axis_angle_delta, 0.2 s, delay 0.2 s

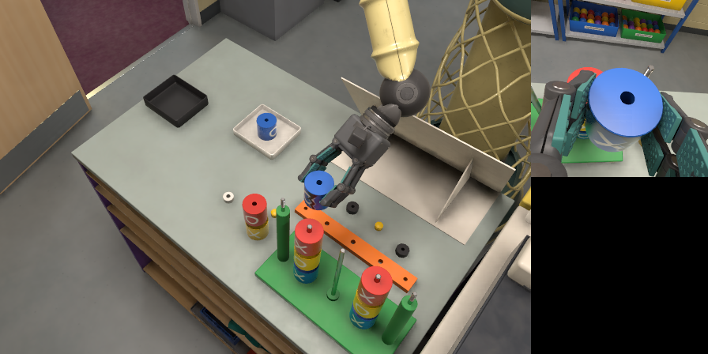R 926 -232 283, 71 -31 -63, -40 -91 0, 55. Camera 1402 -37 1045, -48 -32 -82, -52 85 -3

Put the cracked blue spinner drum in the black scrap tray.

position: -5.6 -9.9 -3.2; rotation: 0.05 0.08 -1.00 14.4; gripper: 4.6
